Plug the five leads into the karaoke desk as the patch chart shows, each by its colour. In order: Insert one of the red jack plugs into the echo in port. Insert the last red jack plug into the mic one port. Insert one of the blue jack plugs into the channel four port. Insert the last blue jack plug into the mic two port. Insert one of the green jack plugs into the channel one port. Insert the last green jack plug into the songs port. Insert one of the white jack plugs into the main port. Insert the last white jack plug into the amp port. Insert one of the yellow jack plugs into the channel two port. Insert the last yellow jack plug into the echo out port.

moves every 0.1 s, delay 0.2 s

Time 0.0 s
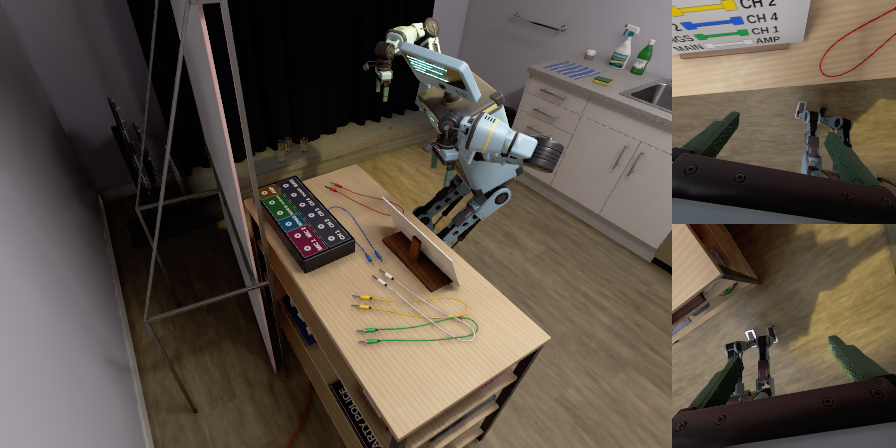C541 R557703719500600499480501598110e614642773 L598709554500600500480500598110e665666520

hold
R500497500e495504506 L500497500
R500490500e488508514 L500490500e503487503
R500482500500500501500e485505516 L500482500500500501500e505477505
R501476500e488498513 L501475500e506471506
R501473500e491491508 L501473500e505470506
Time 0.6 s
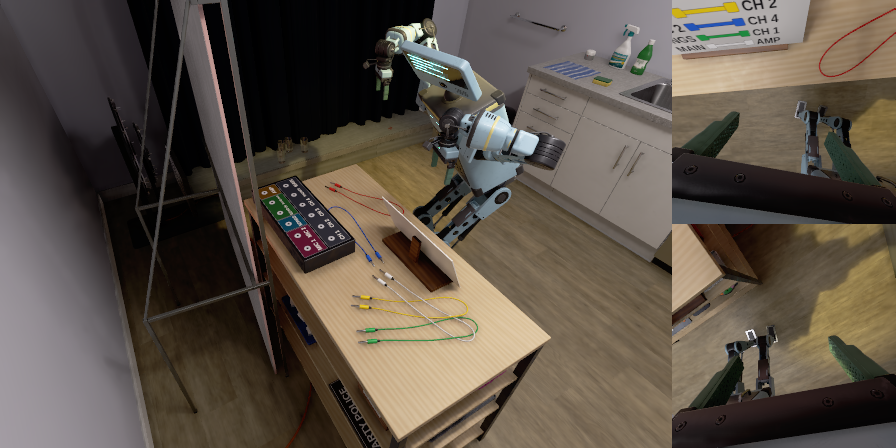C541 R557700719499600499480501598110e612644775 L598706554499600500480500598110e666664521

R500477500e494487505 L501477500500500500500e503472504
R500479500e496484503 L500479500e503473503
R500480500e497483502 L500480500e503473504
R500482500e497483502 L500482500e502473504
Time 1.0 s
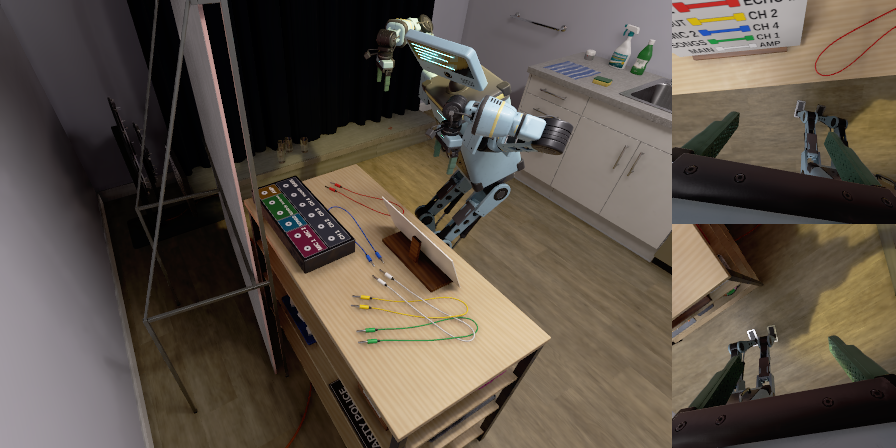C541 R557689719499600499481501598110e608641780 L598695555499600500481500598110e668651523

R499487500e496483502 L499487500e501474502
R498495499500500499500e495488501 L499495499500500499500e499481501
Re495496500 L499501499
hold
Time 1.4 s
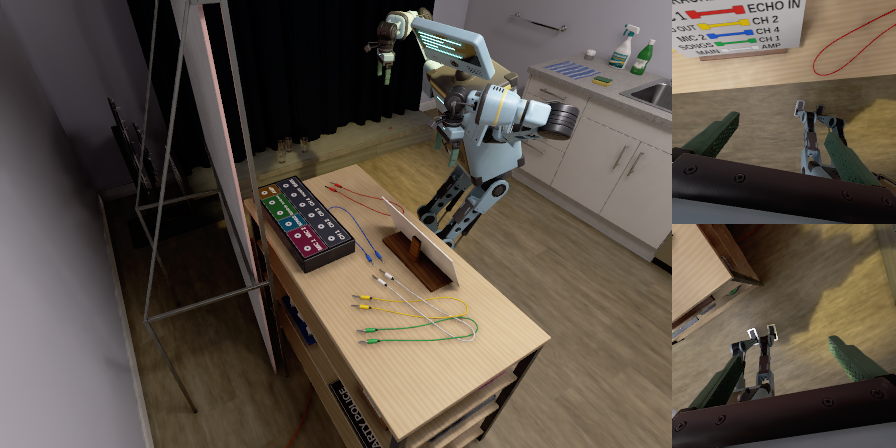C541 R557682719499600499481501598110e606633780 L598687555499600500480500598110e669639525

L500499500
hold
hold
B501499500
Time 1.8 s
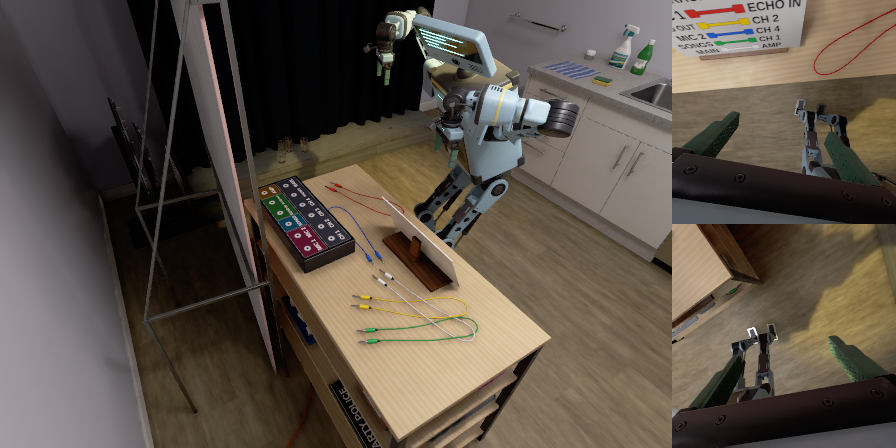C541 R557683719500600499481501598110e605632781 L598688554500600500481500598110e668637525

B503496500
B506491501
B510487501
R498501502 B513483501
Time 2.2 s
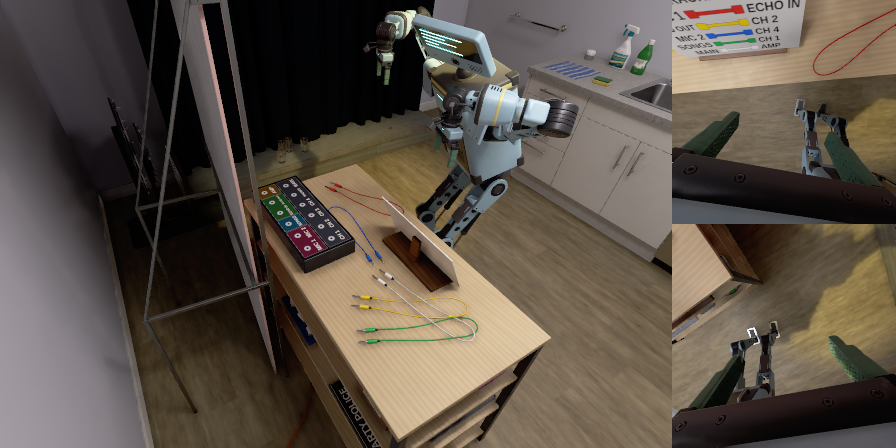C541 R556682720500600499481501598110e604633781 L597688555499600500481500598110e668637525

B515479501
B517476502
B520473502
B521470502
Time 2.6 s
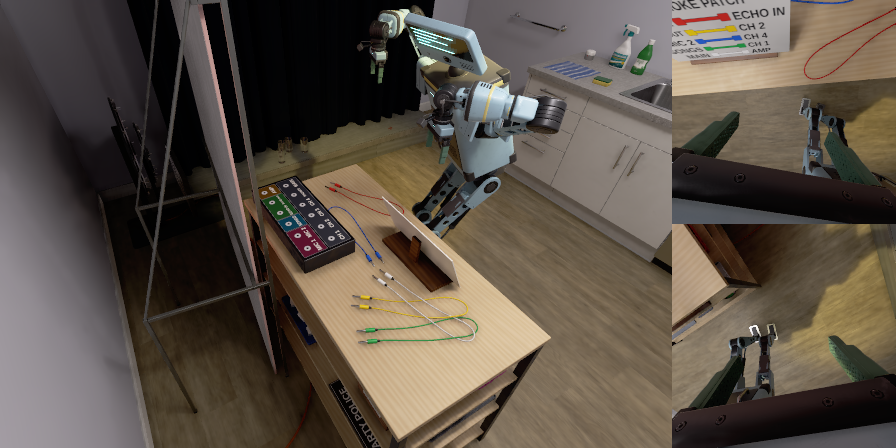C541 R548683726500600499480501598110e598633787 L590688561500600500480500598110e662637531

B523467502
B525466503
B526464503
B527463502
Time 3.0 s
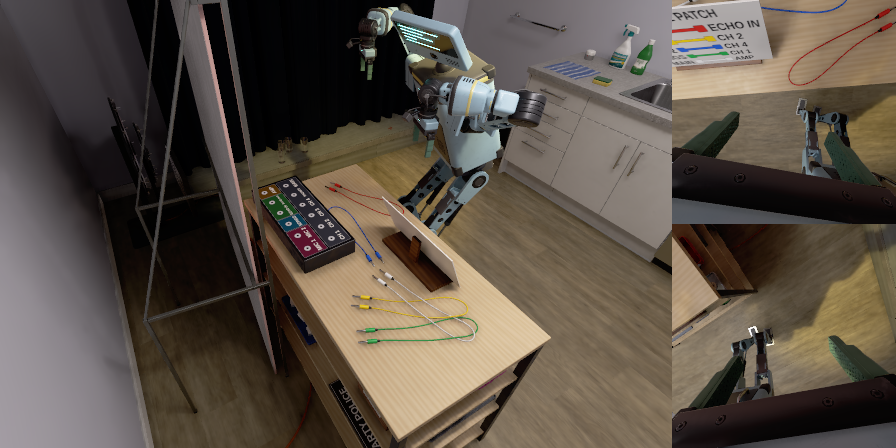C541 R536683737500600499480501598110e585633797 L578688572500600500479500598110e651637542

B527462502
B528462503
B528462503
B527463503
